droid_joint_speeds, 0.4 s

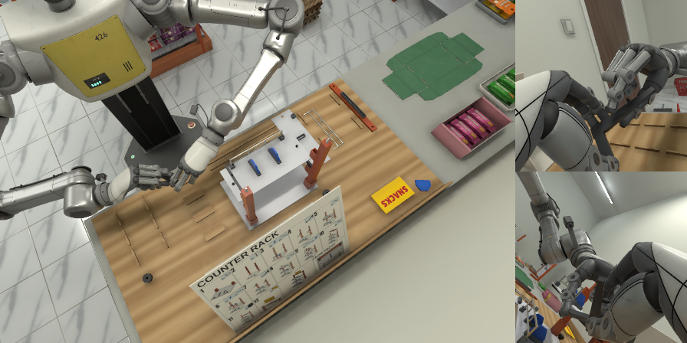R joints 38 58 -54 131 58 1 -6, 530 -13 967, 36 78 -51, 0 55 83, 14, tips 15 29 134, 16 72 136, 7 47 80, -11 43 71. L joints 71 66 -89 121 -1 -2 103, 546 22 952, -3 -58 -81, -59 67 -46, 45, tips 13 -17 134, 25 -79 136, 6 -78 135, -11 -46 60. Torso joints 633. Base. Camera 920 67 1701, -33 19 -92, 54 84 -2

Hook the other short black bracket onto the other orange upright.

[-0.01, -0.01, 0.00, 0.00, 0.00, -0.01, 0.00, 0.90, 0.001, 0.009, 0.000, 0.001, -0.011, 0.000, 0.000, 0.000, 0.000, 0.000, 0.000, 0.000, 0.00, 0.00, 0.00, 0.00, 0.00, 0.00, 0.00, 0.71, -0.003, 0.001, 0.001, 0.000, 0.000, 0.000, 0.000, 0.000, 0.000, 0.000, 0.000, 0.000, 0.000, 0.000, 0.000, 0.000]
